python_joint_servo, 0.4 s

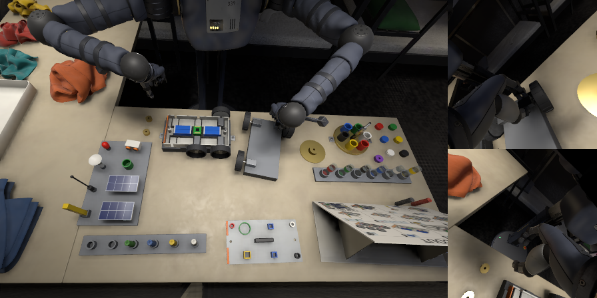R joints 79 74 -80 129 122 -105 -109, 271 -290 133, 0 0 -100, -98 19 0, 43, tips 15 18 124, 24 76 125, 7 76 125, -10 40 66, -21 39 59. L joints 92 27 -107 85 114 -105 -145, 459 171 66, 0 0 -100, 92 -38 0, 18, tips 15 -30 124, 23 -63 126, 6 -63 125, -10 -40 60, -21 -40 55. Torso joints 702. Base. Camera 864 -182 744, -44 15 -89, 20 98 6
right.servo_j([1.372, 1.289, -1.398, 2.244, 2.121, -1.839, -1.910])
right.gripper.move(0.043)
right.move_thumb(0.015, 0.018, 0.124)
right.move_index(0.024, 0.076, 0.125)
right.move_middle(0.007, 0.076, 0.125)
right.move_ring(-0.010, 0.040, 0.066)
right.move_little(-0.021, 0.039, 0.059)
left.servo_j([1.598, 0.471, -1.863, 1.484, 1.987, -1.831, -2.534])
left.gripper.move(0.018)
left.move_thumb(0.015, -0.030, 0.124)
left.move_index(0.023, -0.063, 0.126)
left.move_middle(0.006, -0.063, 0.125)
left.move_ring(-0.010, -0.040, 0.060)
left.move_little(-0.021, -0.040, 0.055)
torso.move(0.702)
base.move(0.000, 0.000, 0.000)

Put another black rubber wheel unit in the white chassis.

right.servo_j([1.364, 1.289, -1.404, 2.243, 2.109, -1.832, -1.916])
right.move_little(-0.021, 0.039, 0.060)
left.servo_j([1.597, 0.469, -1.868, 1.483, 1.987, -1.826, -2.535])
left.gripper.move(0.003)
left.move_thumb(0.015, -0.040, 0.121)
left.move_index(0.023, -0.057, 0.124)
left.move_middle(0.006, -0.058, 0.123)
left.move_ring(-0.010, -0.041, 0.057)
left.move_little(-0.021, -0.041, 0.053)
torso.move(0.706)
